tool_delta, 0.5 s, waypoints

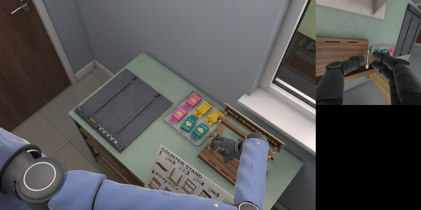R 236 1446 646, -37 85 37, -65 -53 55, 19, tips 0 -22 176, 15 20 178, -15 20 178. Base. Camera 1620, -4 85 53, 100 4 0

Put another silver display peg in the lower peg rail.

R539518448497499505499t500500500i500500500m500500500 B500500500
